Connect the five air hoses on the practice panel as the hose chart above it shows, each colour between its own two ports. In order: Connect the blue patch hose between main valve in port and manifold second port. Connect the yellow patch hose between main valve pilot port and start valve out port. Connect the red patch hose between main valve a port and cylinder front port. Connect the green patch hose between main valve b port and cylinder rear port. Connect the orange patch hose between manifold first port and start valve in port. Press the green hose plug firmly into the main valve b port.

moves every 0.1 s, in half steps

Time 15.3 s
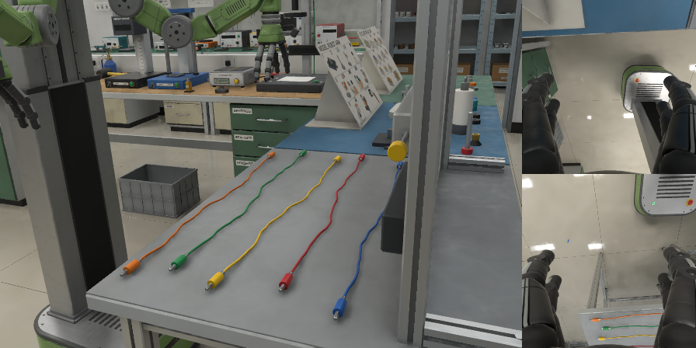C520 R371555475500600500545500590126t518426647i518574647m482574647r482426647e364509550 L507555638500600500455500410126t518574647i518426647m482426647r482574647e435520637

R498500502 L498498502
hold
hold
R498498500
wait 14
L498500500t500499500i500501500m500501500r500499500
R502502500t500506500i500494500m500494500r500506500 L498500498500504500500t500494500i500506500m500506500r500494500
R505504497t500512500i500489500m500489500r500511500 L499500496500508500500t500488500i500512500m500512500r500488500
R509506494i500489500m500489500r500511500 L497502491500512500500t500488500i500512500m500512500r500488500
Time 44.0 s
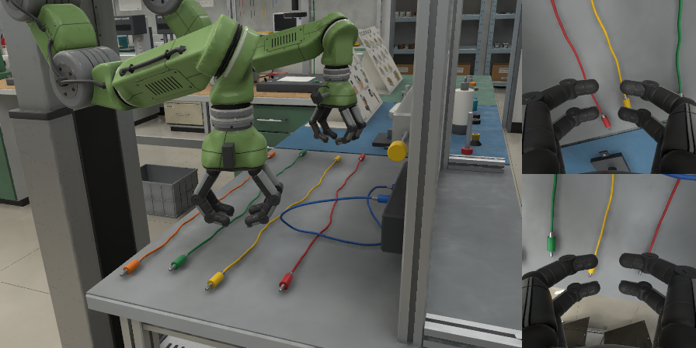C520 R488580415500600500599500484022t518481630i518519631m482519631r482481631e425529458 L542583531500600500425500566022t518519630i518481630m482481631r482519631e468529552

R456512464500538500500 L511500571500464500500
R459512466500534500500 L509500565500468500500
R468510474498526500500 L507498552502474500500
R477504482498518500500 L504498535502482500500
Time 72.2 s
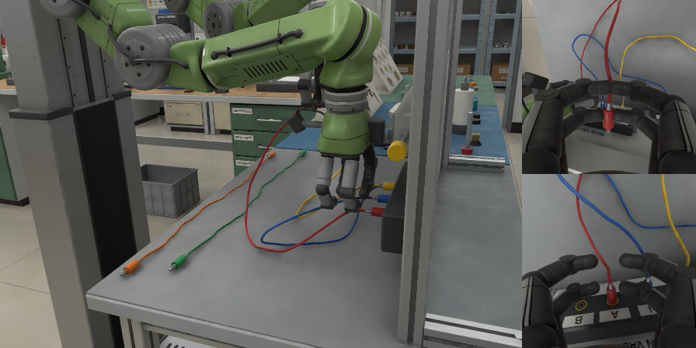C520 R529575420505600506549493587022t518481631i518519630m482519630r482481630e455521447 L524547449490597477537526589000t518506629i518496628m482489629r482511628e483512520

R424482537497536504500
R425494531497540506500
R429498522497540506500
R433504512499540504500
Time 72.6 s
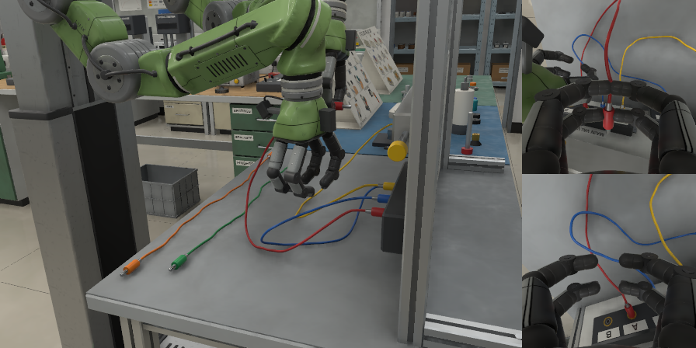C520 R516572426504600503568495574022t518481631i518519630m482519630r482481630e442526454 L524547450490597477537526589000t518506629i518496628m482489629r482511628e483512520

R436508505499540504500
R439512501497540506500
R441514499497540506500 L498498500
R442514497499540506500 L494498491
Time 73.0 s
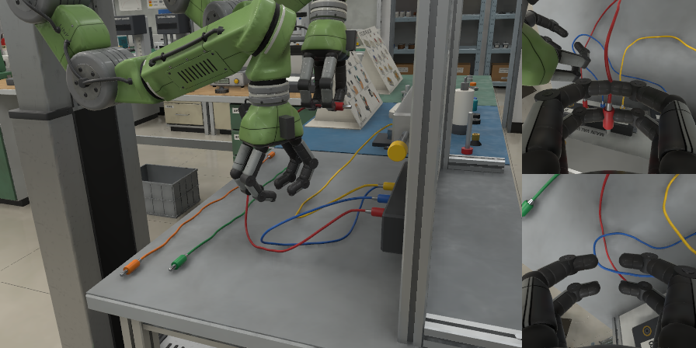C520 R502574426502600500587498549022t518481631i518519630m482519630r482481630e432529457 L524547449490597477537525589000t518506629i518496628m482489629r482511628e484512520

R442514497499540506500 L486498475
R444512496499540506500 L480498456
R444514496499540506500 L472500440
R442514496499540504500 L471500426
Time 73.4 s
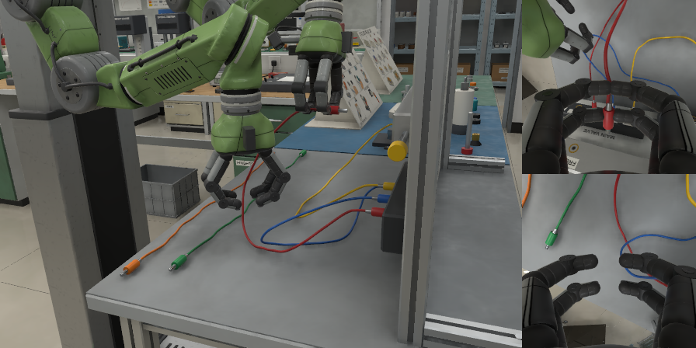C520 R490577425499600500598501522022t518481631i518519630m482519630r482481630e424531460 L520547441490597477537525589000t518506629i518496628m482489629r482511628e484510515

R442514496499540504500 L476502418
R442512494499540506500 L498502422
R444512494499540506500 L524506437
R444512494499540506500 L546508458496500499500
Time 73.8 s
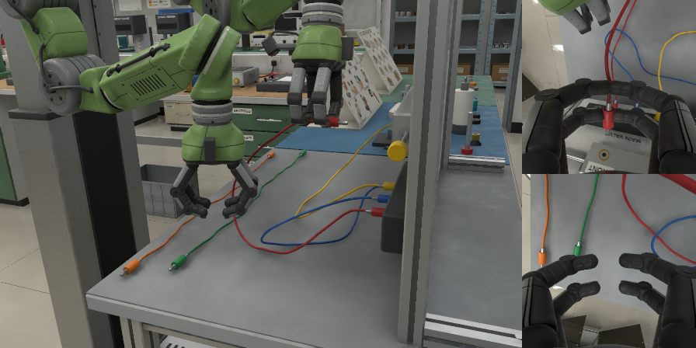C520 R478580424496600500600504494022t518481631i518519630m482519630r482481630e417532464 L520548425490597478537525590000t518506629i518496628m482489629r482511628e486504504

R444514496501538504500 L556508474
R446512496501536504500 L550506483
R452510495501534504500 L536504490
R462508497499526504500 L519500495
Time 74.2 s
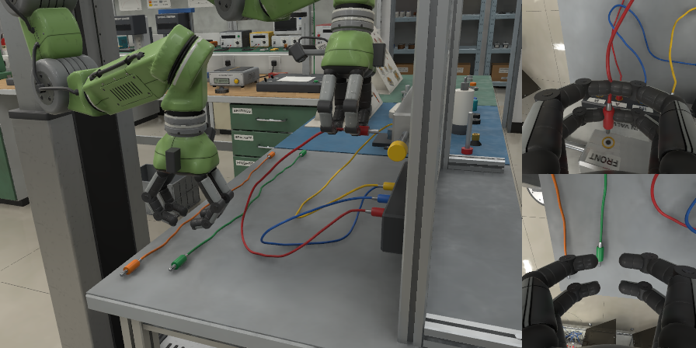C520 R468583422493600503594507468022t518481631i518519630m482519630r482481630e412532468 L529550420489597477537526589000t518506629i518496629m482489629r482511628e493497499

R472504497500518502500 L506498501
R484502499500510502500
hold
hold
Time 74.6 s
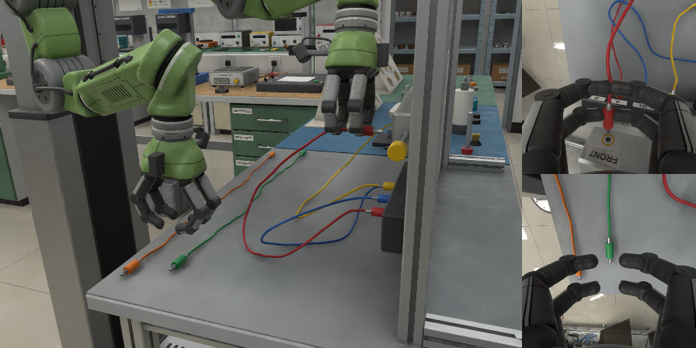C520 R464584422492600503591508460022t518481631i518519630m482519630r482481630e410532469 L530550420490597476537526589000t518506629i518496629m482489629r482511628e493497499

hold
L502500500
L504500501
L506498499
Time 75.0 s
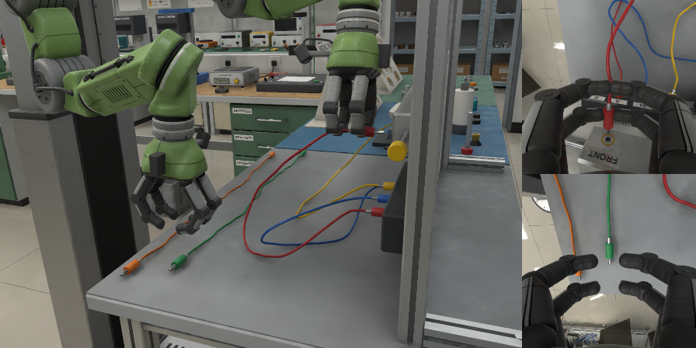C520 R464584422492600503591509460022t518481631i518519630m482519630r482481630e411532469 L530550420490597476537526589000t518506629i518496629m482489629r482511628e493496498

L506498499
L506498499500498500500
L506500501
L508498499
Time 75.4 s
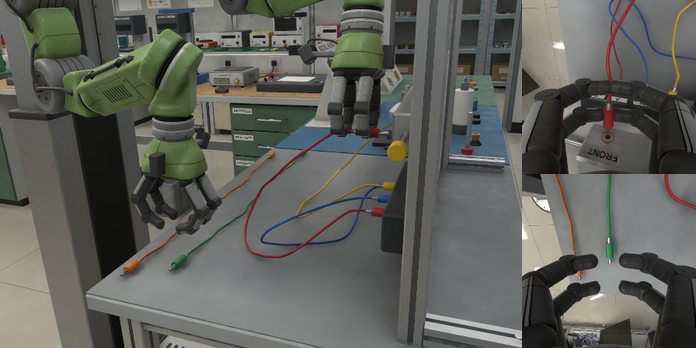C520 R464584422492600503591509460022t518481631i518519630m482519630r482481630e411532469 L532551419490597476536526590000t518506629i518496629m482489629r482511628e494495497

L510498500
L510498500
L511498498
L511498498
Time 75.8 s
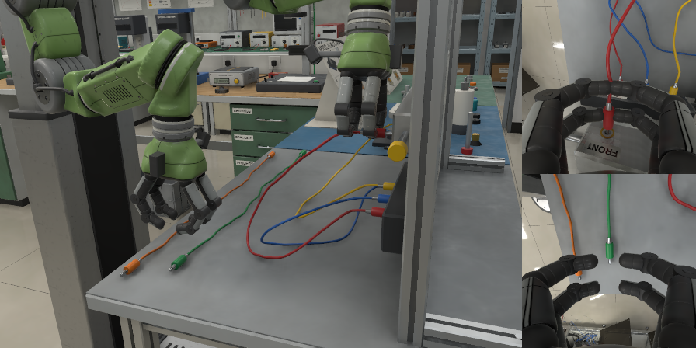C520 R464584422492600503591509460022t518481631i518519630m482519630r482481630e411532469 L534551418490597476536526590000t518506629i518496629m482489629r482511628e496492496

L514496499
L520496500
L527496499
L524498500
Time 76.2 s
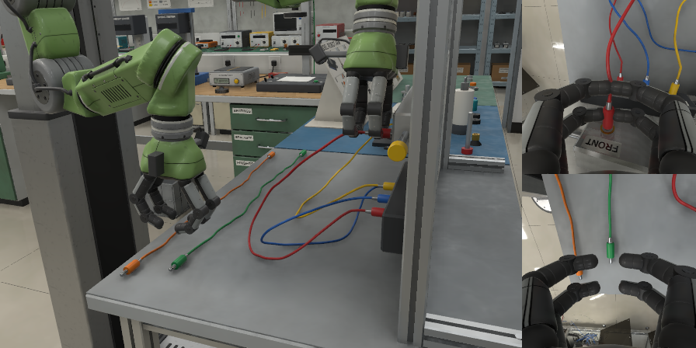C520 R464583422492600503591508460022t518481631i518519630m482519630r482481630e411532469 L536551418490597477536526590000t518506629i518496629m482489629r482511628e498489495

L526496501i500525479
L526496501
L524496504t500483487
L524494504
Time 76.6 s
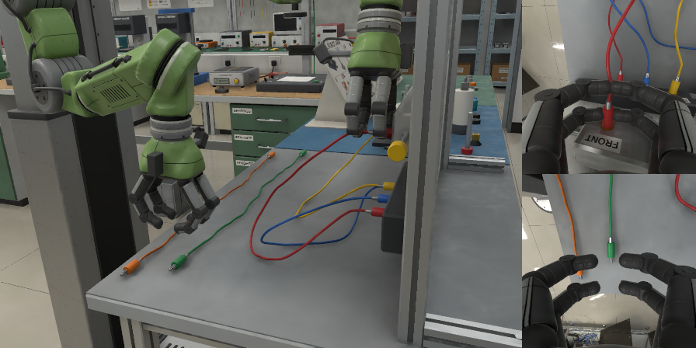C520 R463583422492600503591508460022t518481631i518519630m482519630r482481630e411532469 L537551417489597476536526590000t518506629i518496629m482488629r482511628e499487494

L522494504
L512496502
L502498500i500526479
L498500500
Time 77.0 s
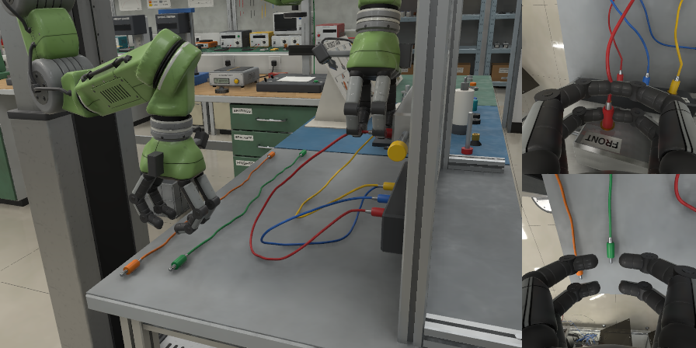C520 R463583422492600503591508460022t518481631i518519630m482519630r482481630e411532469 L537550417490597476536526590000t518506629i518496629m482488629r482511628e498488495

L496500501
hold
L498500502500500500500
hold
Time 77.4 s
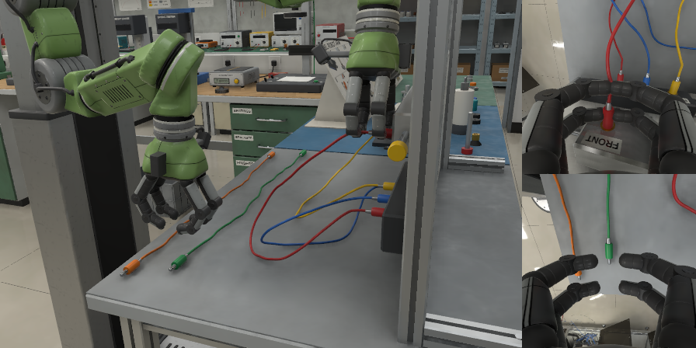C520 R464584422492600503591509460022t518481631i518519630m482519630r482481630e411532469 L537551417490597476536526590000t518506629i518496629m482488629r482511628e498489495

hold
L502498502
L506498503500500500500
L509498504
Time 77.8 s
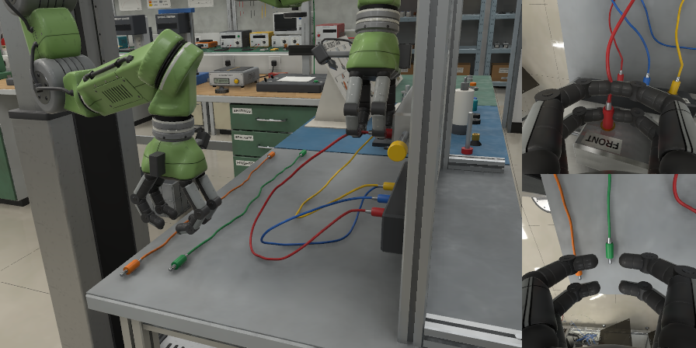C520 R464584422492600503591508460022t518481631i518519630m482519630r482481630e411532469 L537551417490597476536526590000t518506629i518496629m482488629r482511628e498489495

L513498504
L520498504
L526498505
L526496505
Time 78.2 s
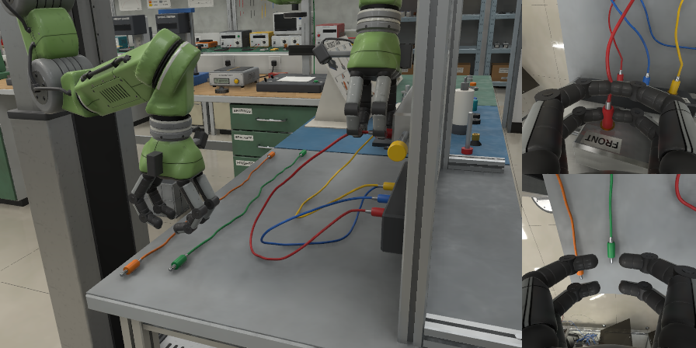C520 R463583422492600503591508460022t518481631i518519630m482519630r482481630e411532469 L537551417490597476536526590000t518506629i518496629m482488629r482511628e499487494

L526494505
L524492502
L522490502
L512494502
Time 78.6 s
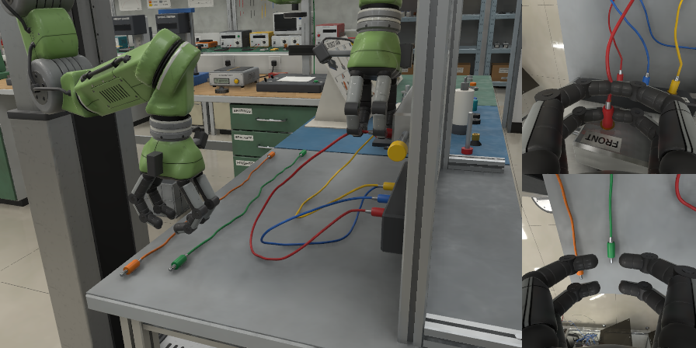C520 R463583422492600503591508460022t518481631i518519630m482519630r482481630e411532469 L537550417490597477536526590000t518506629i518496629m482488629r482511629e499487494

L502498500r500474481
L502500500
hold
L504498503
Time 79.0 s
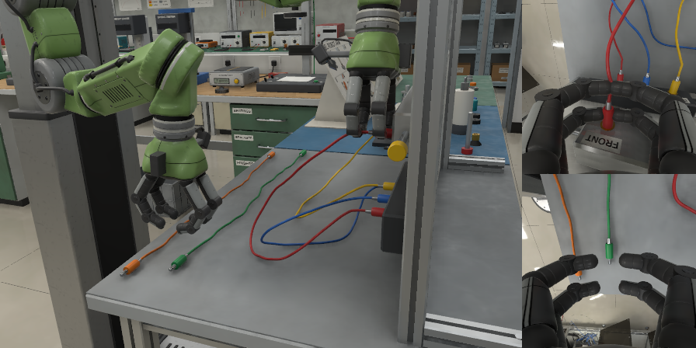C520 R464584422492600503591509460022t518481631i518519630m482519630r482481630e411532469 L537551417491597476536526590000t518506629i518496629m482488629r482511628e498489495

hold
hold
Li500525479
L502498502t500489492i500517487m500520487r500481488
Lt500502498i500500497m500506496r500495497
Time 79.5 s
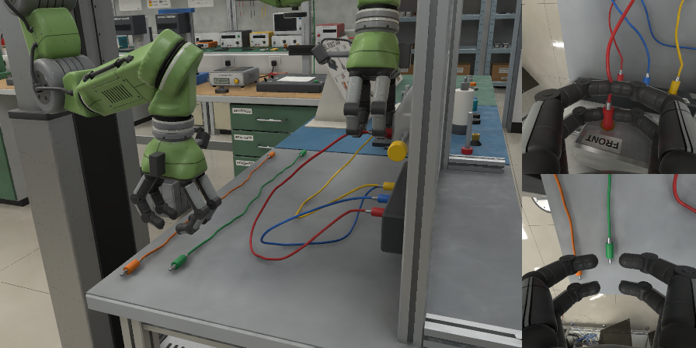C520 R464584422492600503591509460022t518481631i518519630m482519630r482481630e411532469 L537551417491597476536526590000t518506629i518496629m482488629r482511629e498489495

Lt500512503i500487502m500494501r500506502
Lt500513503i500484502m500492501r500508502
Lt501512502i500483502m500492501r500508502
Lt501505500i500492501m500495501
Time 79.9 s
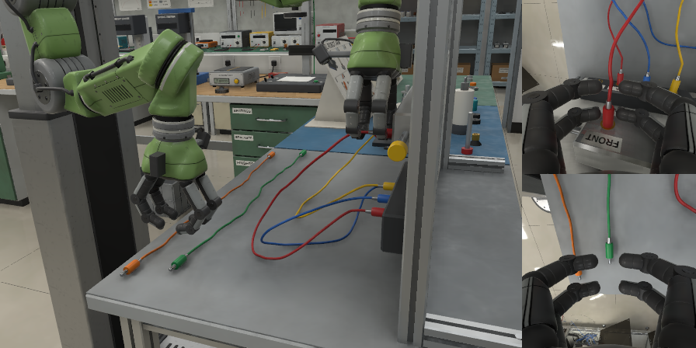C520 R464584422492600503591509460022t518481631i518519630m482519630r482481630e411532469 L538551417491597476536526590021t518519631i518482630m482482630r482518630e498489495

L495496505t500500499i500498500m500499500r500502500
L488486512500500498500m500501500r500499500
L476476518500498498500i500502500r500499500
L458466527500494500500
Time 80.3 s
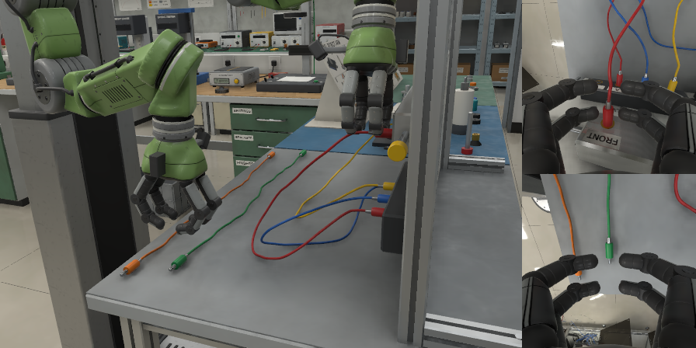C520 R464584422492600503591509460022t518481631i518519630m482519630r482481630e410532469 L536548418492597476536525590023t518519630i518480630m482481630r482519631e496492496

L439464534502490500500
L421472545504482501500
L417484556506476499500
L446504575506470499500
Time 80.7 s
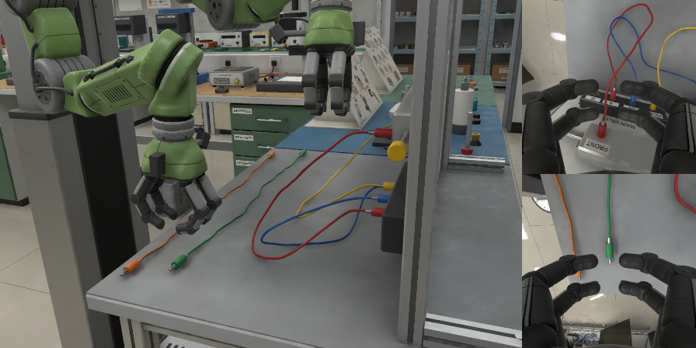C520 R464584422492600503591509460022t518481631i518519630m482519630r482481630e411532469 L524543425494597476527524593022t518519630i518481630m482481630r482519631e486504505

L485518593506466501500
L518530603508464501500
Re500502498 L530534605508464501500e487530563
L532536605508466501500
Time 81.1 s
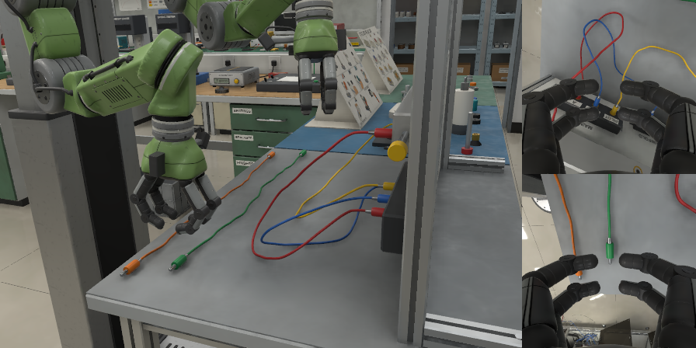C520 R464584422492600503591509460022t518481631i518519630m482519630r482481630e411533469 L522548446501598480502520598022t518519630i518481630m482481630r482519631e481513518

R500498502 L525536608508466501500
L517536609508466501500
L513536610508466501500
L511536610508466501500
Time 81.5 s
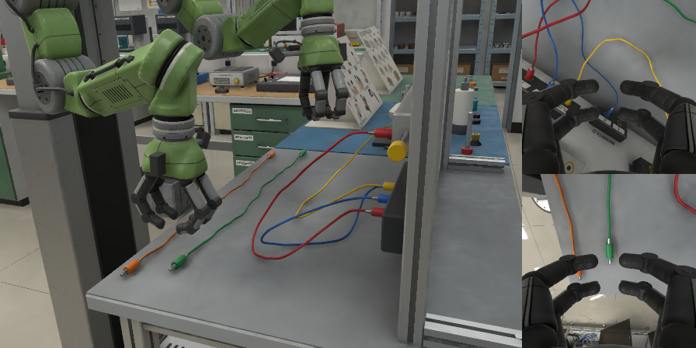C520 R464584422492600503591509460022t518481631i518519630m482519630r482481630e411533469 L527555467504599484479516596022t518519630i518481630m482481630r482519631e476519531

L513534610506466501500
L513534610506468501500
L511536610508468503500
L511536610508466503500
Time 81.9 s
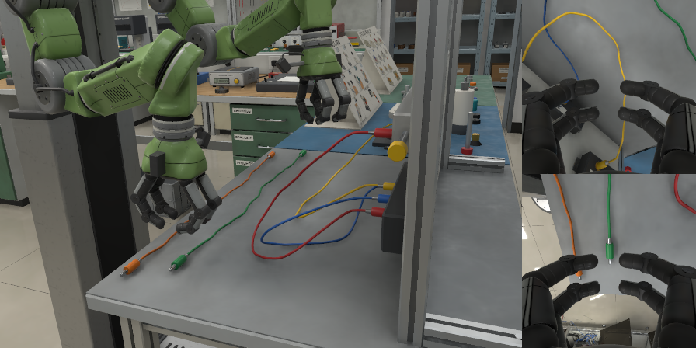C520 R464584422492600503591509460022t518481631i518519630m482519630r482481630e411533469 L529562489506599488457513590022t518519630i518481630m482481630r482519631e469524543

L511536610508466503500
L510536612506466503500
L510536612506468503500
L509534609506468503500
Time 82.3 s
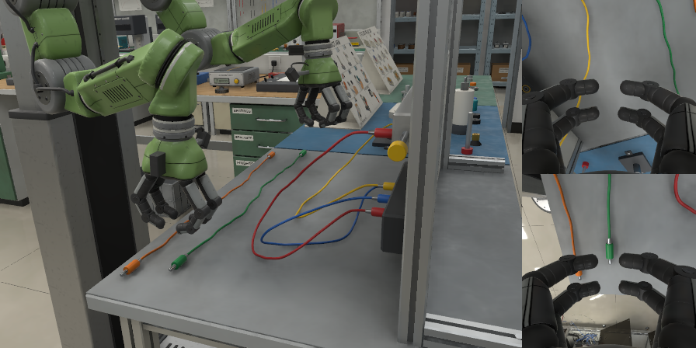C520 R464584422492600503591509460022t518481631i518519630m482519630r482481630e411533469 L532569512505600493437509578022t518519630i518481630m482481630r482519631e463527551

L507532609506468503500
L502532610506468503500
L496532609506468503500
L485530605506472503500
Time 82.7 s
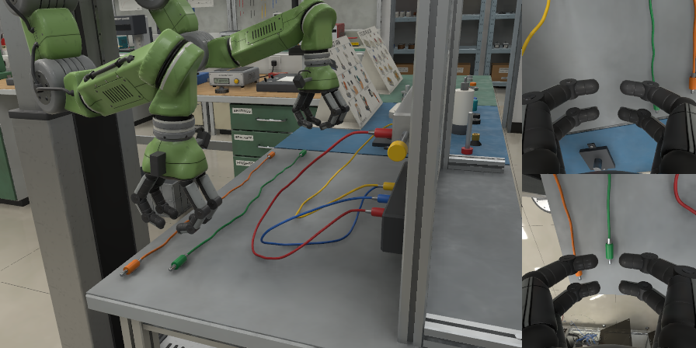C520 R464584422492600503591509460022t518481631i518519630m482519630r482481630e411533469 L533575534504600496422505562022t518519630i518481630m482481630r482519631e457529555

L476526597506474503500
L474524587504478503500
L476520575504480503500
L479518569504484503500
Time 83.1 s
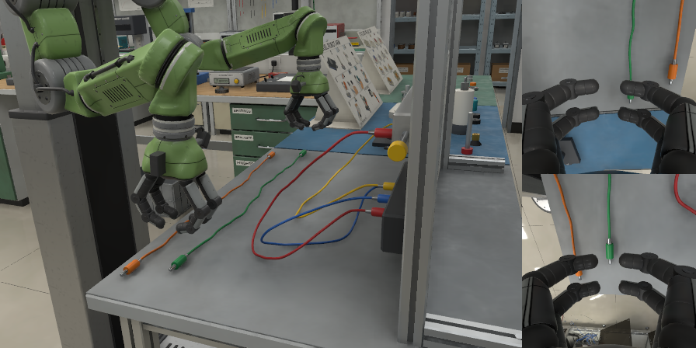C520 R464583422492600503591509460022t518481631i518519630m482519630r482481630e411533469 L529580551502600498413503549022t518519630i518481630m482481630r482519631e451529555

L482516564504484503500
L484514552502486502500
L487510540502490502500
L491506525
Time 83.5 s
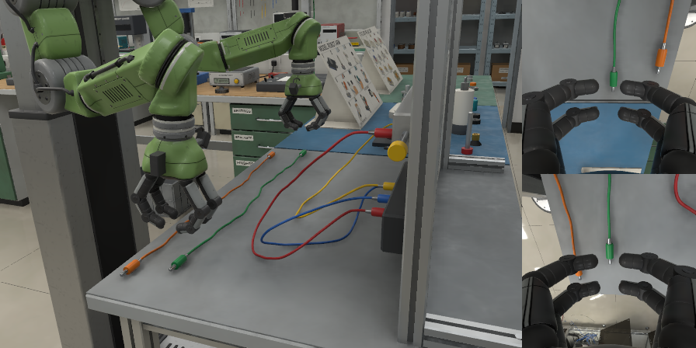C520 R464584422492600503591509460022t518481631i518519630m482519630r482481630e411533469 L525583562500600499408501540022t518519630i518481630m482481630r482519631e449530555

L496502509502498500500
hold
hold
hold
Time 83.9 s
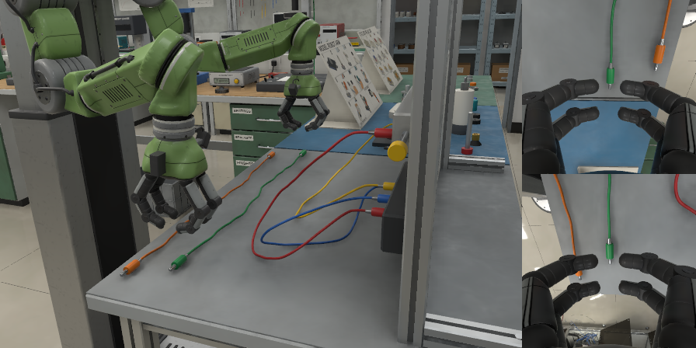C520 R464584422492600503591509460022t518481631i518519630m482519630r482481630e411533469 L525583563500600500408500539022t518519630i518481630m482481630r482519631e449530555

hold
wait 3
R501514506 L495514493502500502500
R501530514 L491530484503500505500
R502552525500498498500 L486552475503500507500
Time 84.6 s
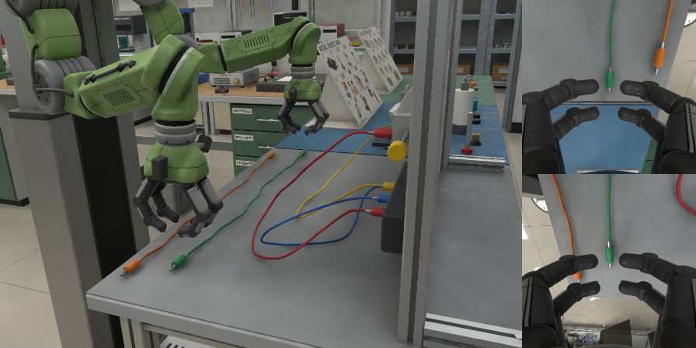C520 R464586423492600503591509460022t518481631i518519630m482519630r482481630e410533469 L524586562498600501408498539022t518519630i518481630m482481630r482519631e449530555

R503564529 L485562473503500509500
R502562525499500496500 L487562479503500507500
R501550514 L492552488501500504500
R499540506 L497540495
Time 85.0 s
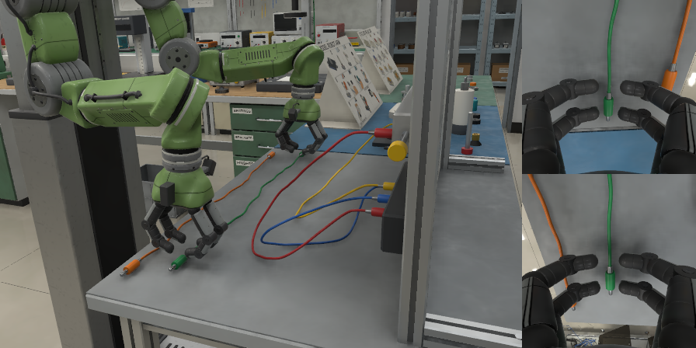C520 R465598428493600503591507460022t518481631i518519630m482519630r482481630e407534471 L522598558493600503408493539022t518519630i518481630m482481630r482519631e449532555

R498530502 L496530499
R498518500 L500516502
hold
hold
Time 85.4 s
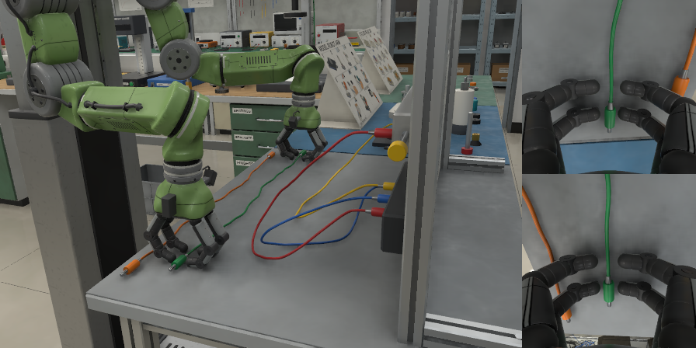C520 R465602428494600503592506460020t518481631i518517629m482518629r482481630e407534471 L522602557494600503408493539021t518519630i518482629m482482629r482519631e450532555

Ri500502502m500502502 L496504501i500498502m500499502
Rt500502500i500499502m500499502r500503500 Lt500498500i500501502m500501502r500497500
R496506501t500504500i500497502m500497502r500505500 L496506501t500496500i500503501m500503501r500495500
R496508501t500505500 L496510501t500495500i500504501m500504501r500495500
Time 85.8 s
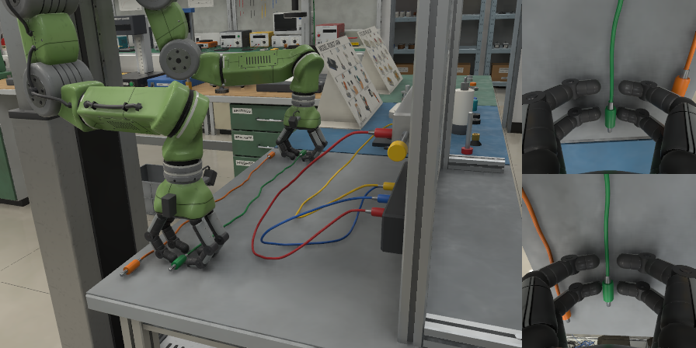C520 R466602428495600502592506460016t518484631i518516629m482516629r482484631e407534471 L523602557494600502408494539016t518516630i518484629m482484629r482516631e450532555

R496510501t500504500i500496501m500496501r500505500 Lt500496500i500504501m500504501r500495500
R493512503t500504500i500496501m500496501r500505500 L493512503t500497500i500504501m500503501r500495500
Rr500502500 Lt500497500m500500501r500498500
Rt500503500i500497501m500502501r500499500 Lt500497500i500503501m500498501r500501500
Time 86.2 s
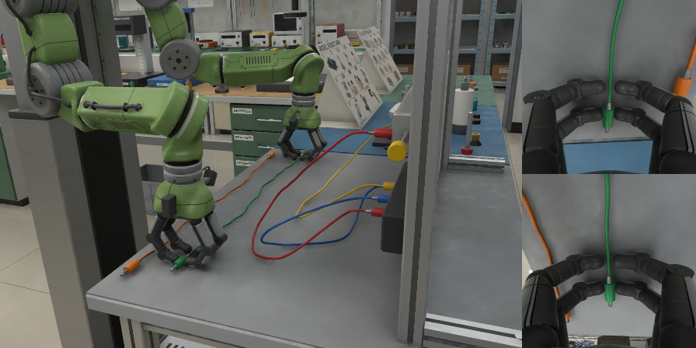C520 R466602427495600502592505460007t518488630i518511629m482514629r482487630e407534471 L523602558494600503408494539007t518512630i518489629m482486629r482513630e450532555

Rt500503500i500497501 Lt500497500i500503501r500501500
Rt500503500i500497501 L494510501t500497501i500503502m500498502
Rt500503501i500497502m500502502 Lt500497501i500503502
Rt500503501i500497502 Lt500497501i500503502m500498502
Lt500497501i500503502
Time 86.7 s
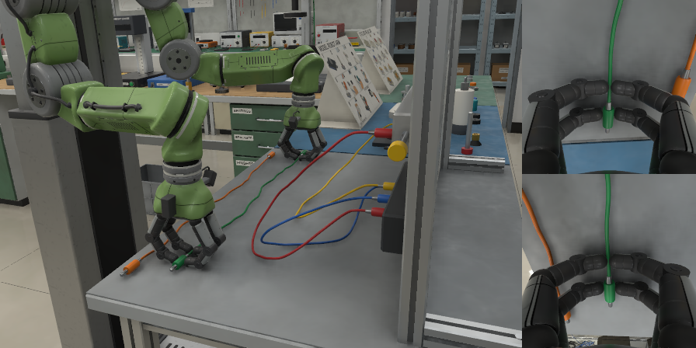C520 R466602428495600502592506460001t518492630i518508629m482514629r482486630e407534471 L522602558494600502408494539001t518509630i518492629m482485629r482514630e450532555

Rt500503501i500496502 Lt500497500i500504501
Rt500499500i500500501m500501501r500501500 Lt500501500i500500501
R498510502t500506496i500490494m500490496r500512494 L496510499t500494496i500510494m500510496r500488494
R502500500500494502500t500513490i500480486m500479488r500522486 L494496501502504500500t500487490i500520486m500520488r500478486
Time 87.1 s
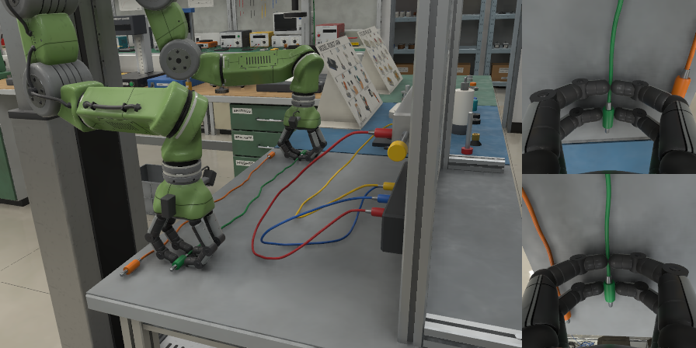C520 R466602428495600503592506460000t518492630i518507629m482514628r482487630e407534471 L522602558494600502408494539000t518509630i518493629m482486629r482513630e450532555

R509484497500488502500t500518486i500474479m500474482r500527479 L494476499502508500500t500481486i500526479m500527482r500472479
R518462493498482498500r500526480 L497450493500512500500
R524450490499478496500t501516488i500476481m500475483 L499434482500518500500i500525480
R530452491499470494500r500526481 L500436455500526500500
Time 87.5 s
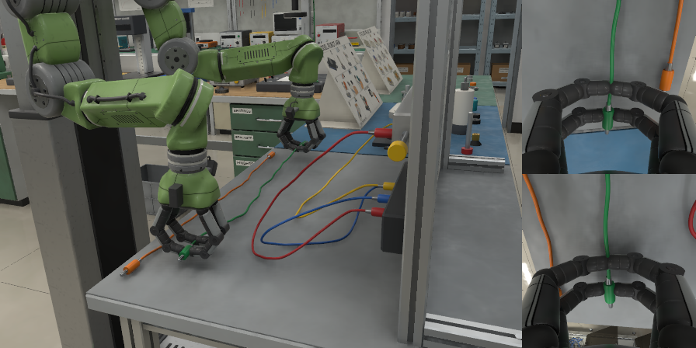C520 R469597426496600501596505471000t518495627i518504627m482511627r482489629e408534470 L522594556494600503412493547000t518506629i518495628m482488627r482511629e448531555

R539460489499466494500 L505444430500534500500
R543470489499464494500 L508452414498538500500
R543478489499464492500t499515489 L509454408498540500500
R542482491499464492500 L509454406498540500500
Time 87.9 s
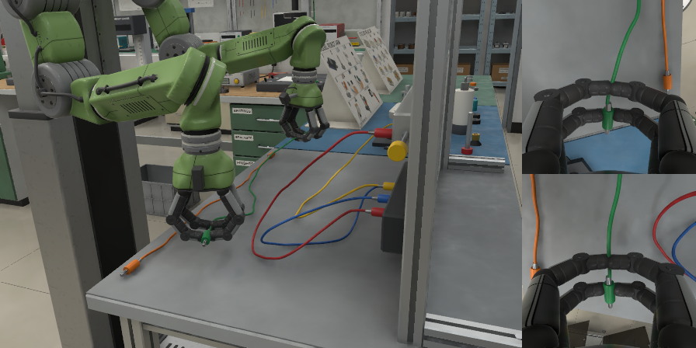C520 R477590424500600500600500495000t519495628i518504628m482511627r482489629e413534466 L523584540496600505427494568000t518505628i518496628m482488627r482511629e451530556

R540482491499464492500 L509454408496538499500t501484488m500525483
R540482493501462492500r500527481 L508454410496538499500
R540482491502462490500 L506454410496540499500
R541482489502464490500 L508454410498540500500
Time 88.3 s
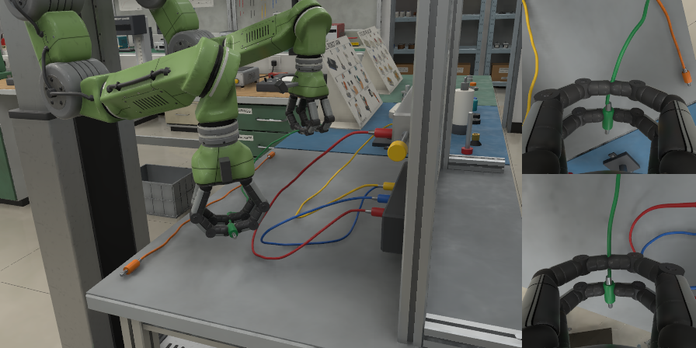C520 R486586422506600501597494522000t518495628i518505628m482511627r482489629e418534463 L525574521498600504448495585000t519505628i518496628m482488627r482511629e459527553

R541484489501464492500 L510454412498538500500i500525480
R541484489503464492500 L510454412496538499500
R541482489503464492500 L508454412496538501500
R541480489503464492500t500516488 L508454412496540501500
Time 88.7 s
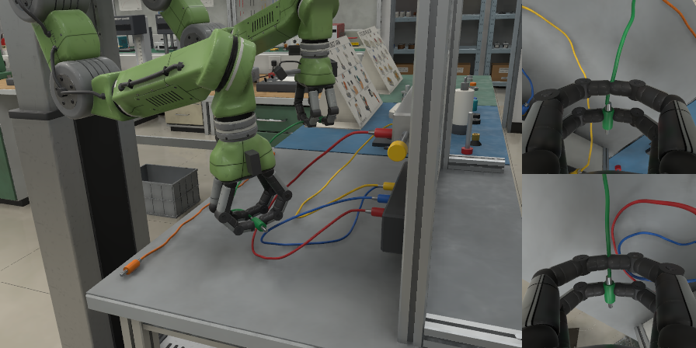C520 R494584420510599505590489543000t518495628i518505628m482511627r482489629e425533458 L527566505499600504470496595000t519505628i518496628m482488627r482511629e468523545

R543482489503464492500 L510452412496540499500
R543482489505464493500 L510454412496538499500
R543484487505464493500 L512454413498538500500
R546484484505462495500 L514454413498538500500
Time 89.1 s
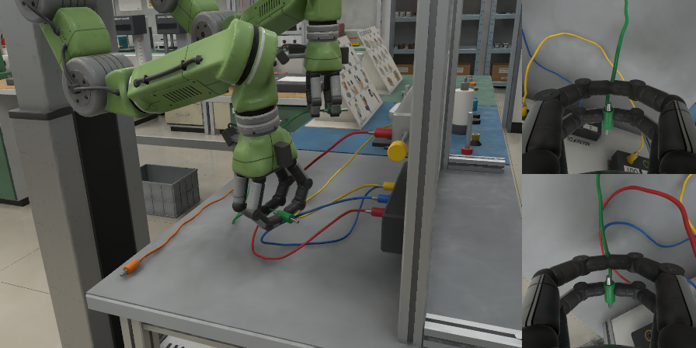C520 R504580417513599512573483566000t518495628i518505628m482512627r482489629e433531453 L529556484500600503500497600000t519505628i518496628m482488627r482511629e476516534

R550488483505462495500 L518456414496540501500
R555492479505464495500i500475480 L530464422496536501500
R557498478505466495500 L547476433496534499500
R557504476505468495500 L558492452498526500500
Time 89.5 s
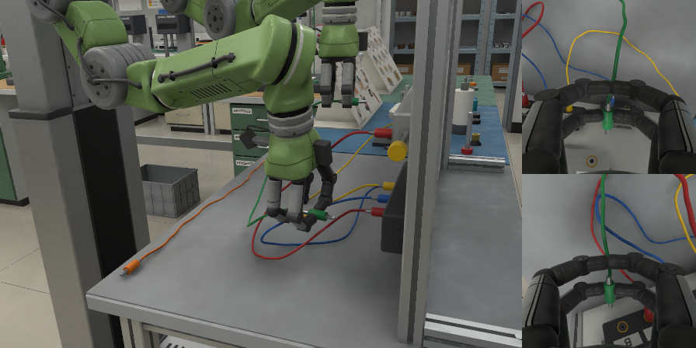C520 R515579413511598519553478582000t518495628i518505628m482511627r482489629e445526445 L535549468500600502526499597000t519505628i518496628m482488627r482511629e485508522

R558506474505470495500 L563504467498520500500
R544506480505478497500 L556508482496514499500
R531502487502486498500 L542506491496510497500
R513500494500492498500 L521502498
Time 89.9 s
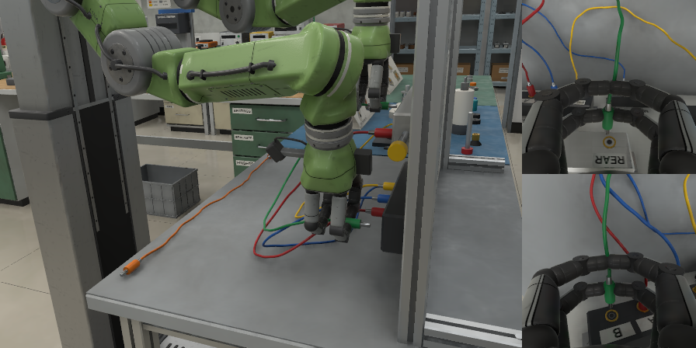C520 R524580409510597524539474588000t518495628i518505628m482511627r482489629e455520438 L546550462499600501537499593000t519505628i518496628m482488627r482511629e494504515

L506500503
L499498506498500500500
hold
hold
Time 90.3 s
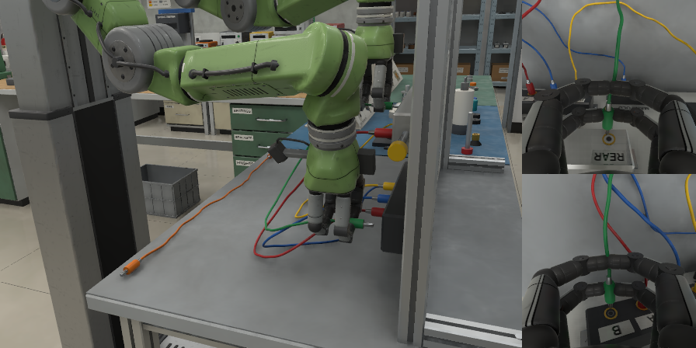C520 R525580408510596524536474589000t518495628i518505628m482511627r482489629e455520437 L548550462500600500538500593000t519505628i518496628m482488627r482511629e494504515

L500500502
L500500502
hold
hold
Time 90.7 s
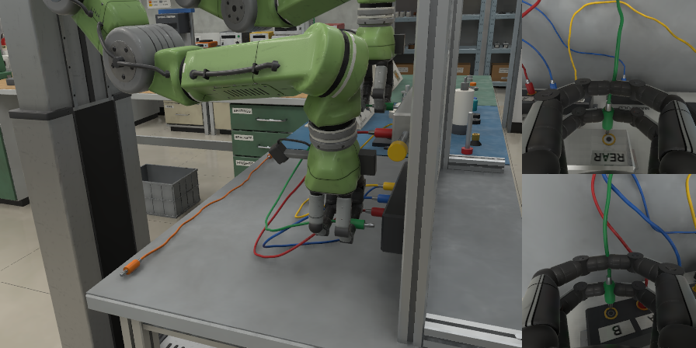C520 R526580408510596524537474589000t518495628i518505628m482511627r482489629e455520437 L548551462500600500538500593000t519505628i518496628m482488627r482511629e494504515

hold
hold
hold
hold
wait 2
